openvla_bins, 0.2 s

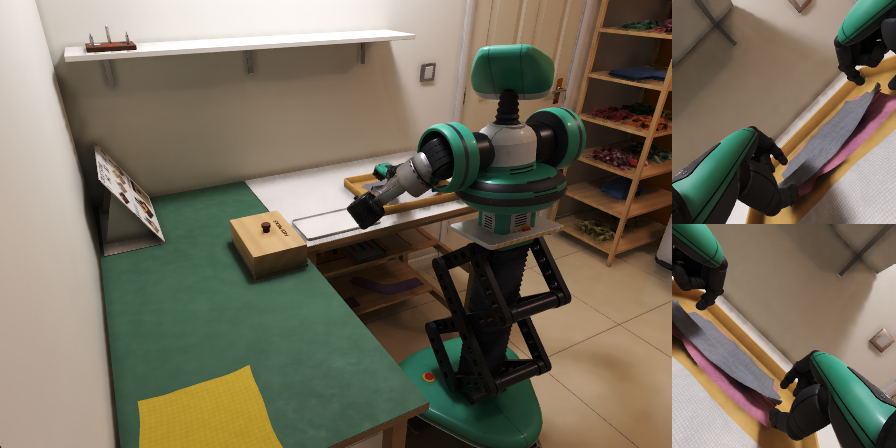R 366 -212 2018, -23 53 82, -52 -78 35, 18, tips 15 24 124, 15 69 125, 6 44 74, -10 40 66, -21 39 59. L 194 -170 1940, -24 53 81, 19 85 -50, 17, tips 15 -24 124, 15 -69 125, 6 -44 74, -10 -40 66, -21 -39 60. Base. Camera 815, 0 -88 -47

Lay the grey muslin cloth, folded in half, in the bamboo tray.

132 129 119 124 129 126 48 128 128 128 128 128 128 128 128 128 128 128 128 128 128 128 131 127 119 124 128 125 47 128 128 128 128 128 128 128 128 128 128 128 128 128 128 128 128 128 128
